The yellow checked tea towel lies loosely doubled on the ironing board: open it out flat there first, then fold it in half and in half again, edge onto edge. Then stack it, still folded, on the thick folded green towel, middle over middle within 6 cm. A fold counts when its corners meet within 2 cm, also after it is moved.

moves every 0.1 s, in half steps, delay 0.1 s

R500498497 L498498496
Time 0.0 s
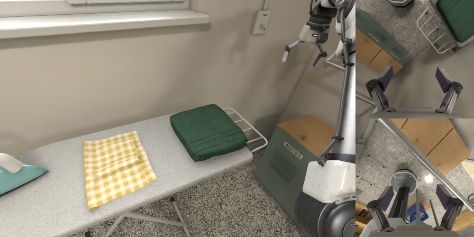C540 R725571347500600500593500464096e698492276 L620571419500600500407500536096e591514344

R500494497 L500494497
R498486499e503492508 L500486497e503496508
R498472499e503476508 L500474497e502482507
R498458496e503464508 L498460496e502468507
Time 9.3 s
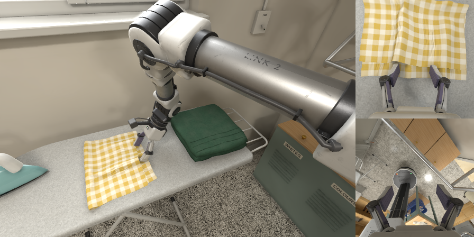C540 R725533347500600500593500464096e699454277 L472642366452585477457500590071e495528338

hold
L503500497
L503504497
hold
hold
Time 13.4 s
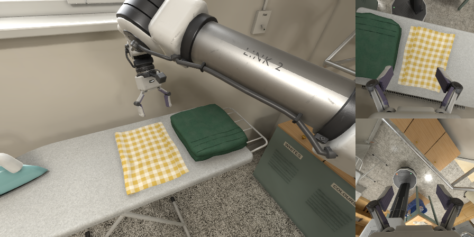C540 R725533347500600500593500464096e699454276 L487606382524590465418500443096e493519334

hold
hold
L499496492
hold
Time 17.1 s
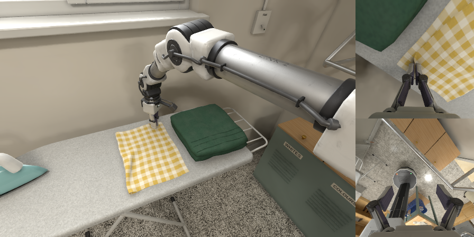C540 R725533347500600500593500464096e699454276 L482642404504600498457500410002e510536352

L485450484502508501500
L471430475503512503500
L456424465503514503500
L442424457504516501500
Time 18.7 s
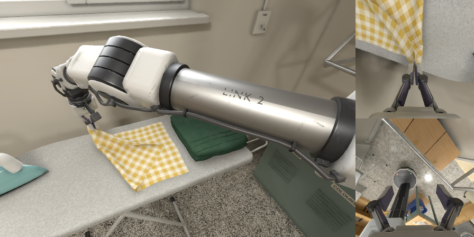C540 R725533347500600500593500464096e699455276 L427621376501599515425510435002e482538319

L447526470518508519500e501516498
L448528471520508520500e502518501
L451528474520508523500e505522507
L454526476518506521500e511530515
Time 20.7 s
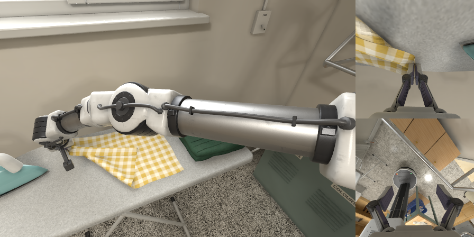C540 R725533347500600500593500464096e699454277 L403639366472584546415501447002e486558321

hold
hold
L503496497500502500531
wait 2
L505496497
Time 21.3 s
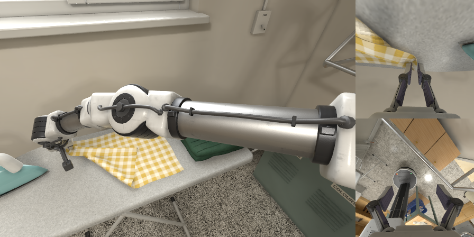C540 R725533347500600500593500464096e699454277 L402639366472585546415500448025e486559320

hold
L501470496493498499500
L498438490481496494500
L508432488477496490500
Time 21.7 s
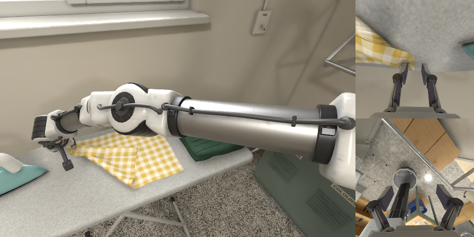C540 R725533347500600500593500464096e699455277 L403637366472585544415500447034e485556321

L525450490476498485500
L538466493478498483500e489462488
L542472494478500483500e491468486
L546474495478500483500e491474486
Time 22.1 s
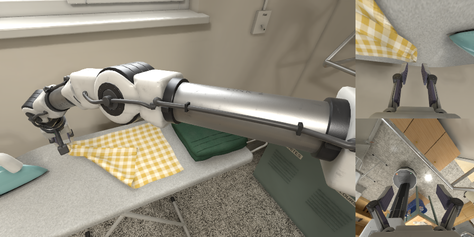C540 R725533347500600500593500464096e699455277 L406627365480593529416499446033e482545319

L552476495478500483500e494482489
L558478497478500483500e497486495
L561476497476500482500e502486504
L566476494473498482500e507486514
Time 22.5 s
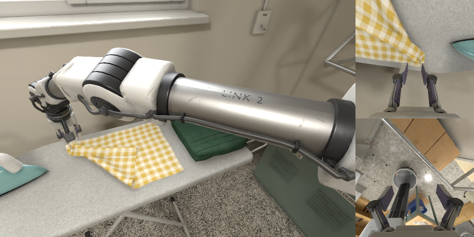C540 R725533347500600500593500464096e699454277 L415624366491598515416501446033e480541316

L587472494466498478500e507482517
L609466494461498474500e510476519
L617460493460498473500e508474518
L620460490460500476500e508472518
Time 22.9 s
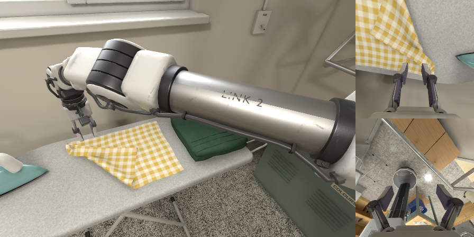C540 R725533347500600500593500464096e699455277 L430619366505600493417501445033e482537319

L621460486463500476500e510474516
L611460485466498478500e511474518
L571474485478498486500
hold
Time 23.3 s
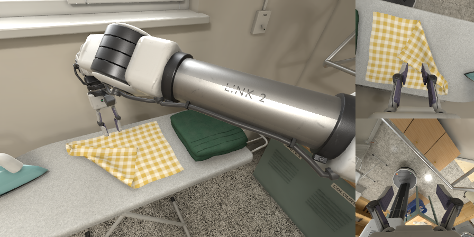C540 R725533347500600500593500464096e699454277 L453613366520593469417499444033e483532322

L509494489
L505494491500500497500
hold
hold
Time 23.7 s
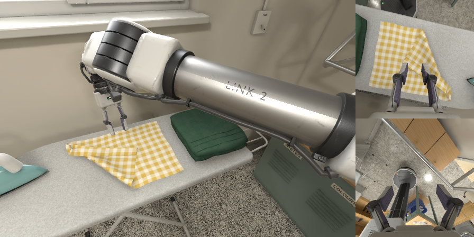C540 R725533347500600500593500464096e699454276 L456612365523591465417500444033e483532322

hold
hold
L507508498497478513493
L509520502493456526500
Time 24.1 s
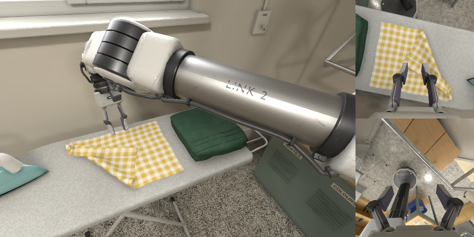C540 R725533347500600500593500464096e699455276 L456611365523591465417500444033e484532322

L510526504492444533500
L510526504492444533500
L510524504494446534500
L510524504495448536500
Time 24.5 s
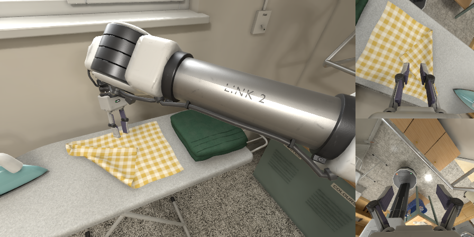C540 R725533347500600500593500464096e699455277 L457617367516593467443482420027e483532322

L510524504497448537500
L510522501497448537500
L510520501498448538500
L511522499503448540500
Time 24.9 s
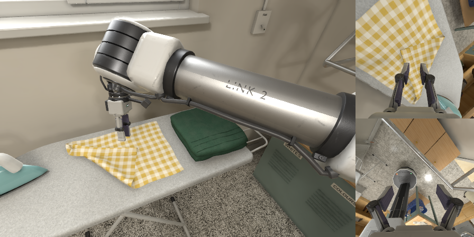C540 R725533347500600500593500464096e699454276 L459623368504594467482468407026e484532323

L513520498506450539500
L512520495507450541500
L511520494508448539500
L511518494511448539500
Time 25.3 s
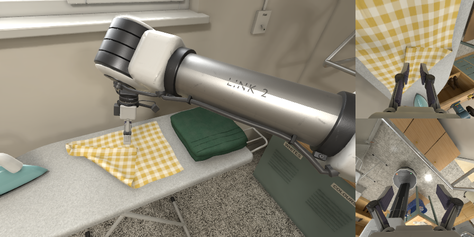C540 R725533347500600500593500464096e699454276 L461628369489594468525471407026e484531323

L512516492514450539500
L512518489515452534500
L509522487513458527500
L506528490511470520500
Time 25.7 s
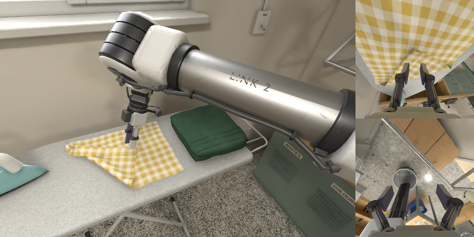C540 R725533347500600500593500464096e699454276 L463633368475592469561490422026e486530326

L507532492506484511500
L504532495
L503520497
hold
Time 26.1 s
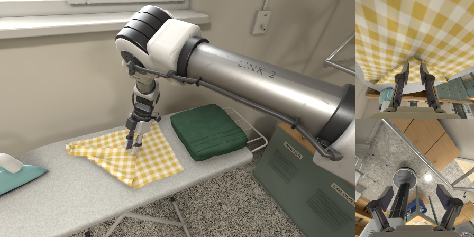C540 R725533347500600500593500464096e699454276 L464640367470591469572500431026e491530334

hold
hold
hold
L500498497
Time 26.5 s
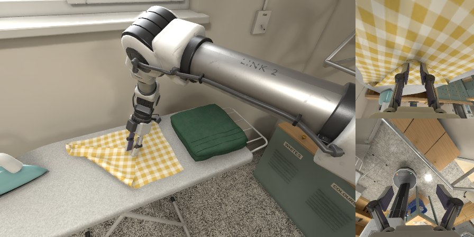C540 R725533347500600500593500464096e699454276 L464641367471591470572500431027e492530335

L500500497
L501500496
L501500496
hold
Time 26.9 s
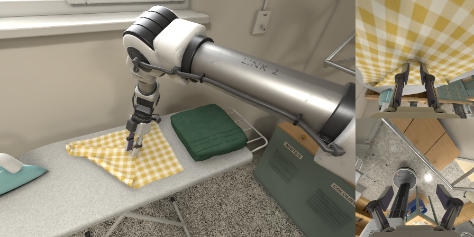C540 R725533347500600500593500464096e699454277 L464641367471591470572500431026e493530336

hold
hold
L501482496
L501468496500496500500
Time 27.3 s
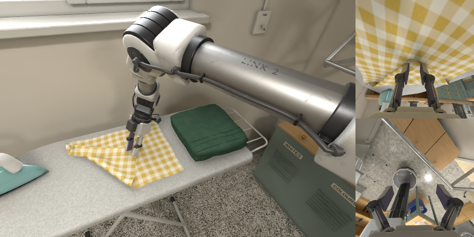C540 R725533347500600500593500464096e699455277 L464641367471591470572500431026e493530336

L497470495504476498500
L494482492505456497500
L492490491507444495500
L494492495508442497500
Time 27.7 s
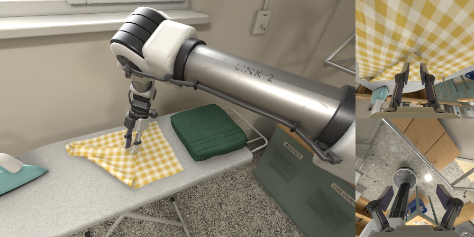C540 R725533347500600500593500464096e699454276 L463637367477592468582501443026e489530331

L494500495508446497500
L495508493505456497500
L498520493504474498500
L501524496
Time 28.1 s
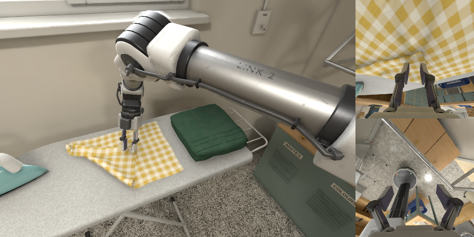C540 R725533347500600500593500464096e699454276 L461637366492594466597500477026e491532333

L503516497
L503502497500500500500
hold
hold
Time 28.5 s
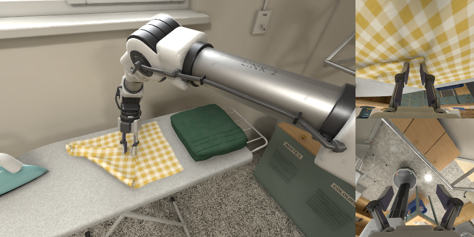C540 R725533347500600500593500464096e699454276 L461641366493594466598500481026e494534337

L501500496500500500490
L501500496500500500490
L501500496500500500490
L501500496502502501492
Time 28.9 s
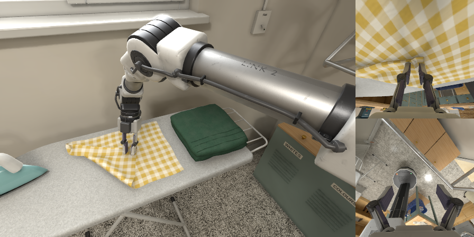C540 R725533347500600500593500464096e699454277 L461641366494594466598500482017e494534337

L501500496502502501492
L500500494
L500500494500500500495
hold
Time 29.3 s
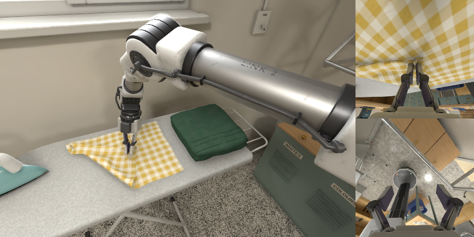C540 R725533347500600500593500464096e699454277 L461641366493594467598500481006e493533337

hold
hold
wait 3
L494474489499510486500
L484450478499520470500
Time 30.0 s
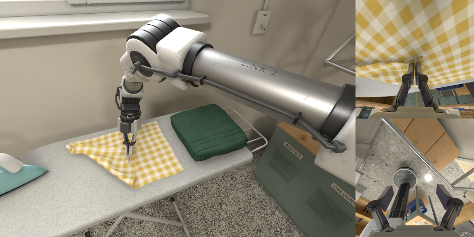C540 R725533347500600500593500464096e699454277 L461641366494594467598500481003e494534337

L469440457501528456500
L456444435504532450500
L448448420506534447500
L446450416508536448500e485526474
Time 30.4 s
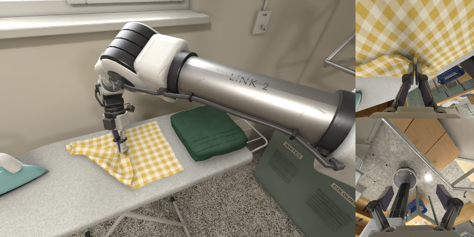C540 R725533347500600500593500464096e699454276 L455631360513594468590475465003e484535324

L451454423514534457500e492520485
L457458431516530466500e493516486
L461466435518526473500e493516483
L463474439520524480500
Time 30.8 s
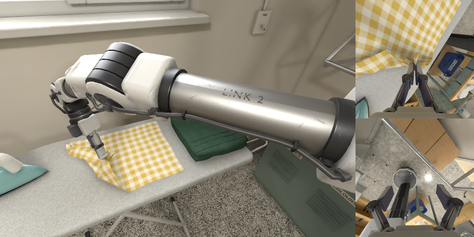C540 R725533347500600500593500464096e699455277 L444623346534589471569455443003e481540317

L466480444520522486500
L469484447520520489500e483518456
L469494447521522494500e487516463
L469506447523524498500e491504477
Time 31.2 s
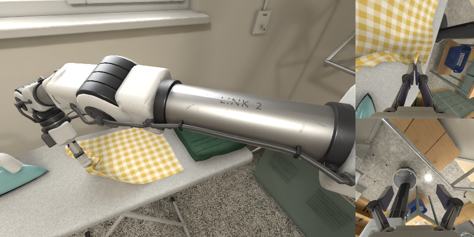C540 R725533347500600500593500464096e699455277 L435619335540589478554458427003e478543311

L467510447523524501500e493496483
L467518447524526505500e493502475
L462534440530532508500
L461548435532536512500
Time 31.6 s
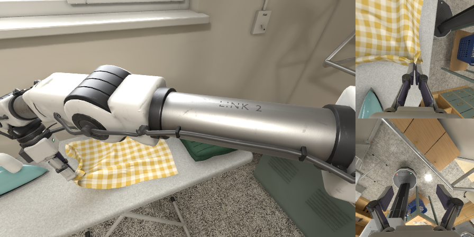C540 R725533347500600500593500464096e699455277 L428622325537592486540471413003e477544306

L466560439531538513500
L474560451524534515500
L482554463521530516500
L487540473514524515500
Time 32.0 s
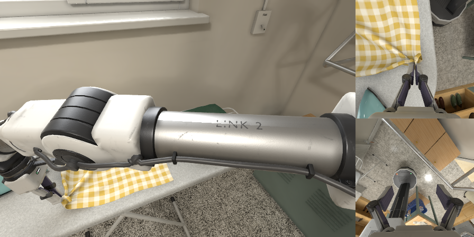C540 R725533347500600500593500464096e699455277 L421634314528596498518493402003e474547295

L493520483
L500504494503504503500
hold
hold
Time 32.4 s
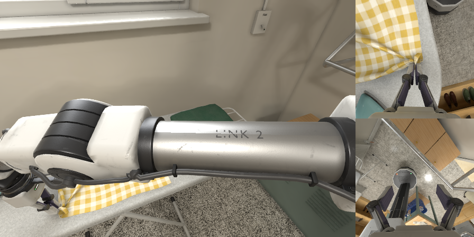C540 R725533347500600500593500464096e699455277 L418639310522598502507500400003e473549291

hold
hold
L504496495
L502496494
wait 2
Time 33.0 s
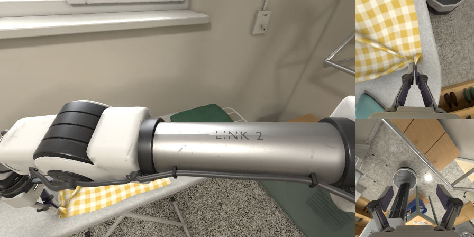C540 R725533347500600500593500464096e699455277 L418639310522598502507500400003e473549291

hold
L503496497500500500531
hold
hold
hold
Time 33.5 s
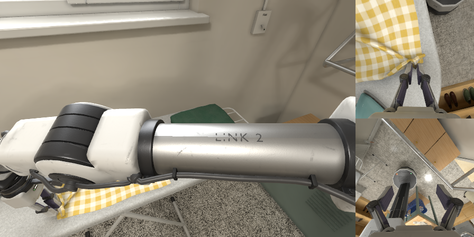C540 R725533347500600500593500464096e699455277 L418639310522598502507500400021e473549290

hold
hold
L504484495498506499500
L502454489495524496500
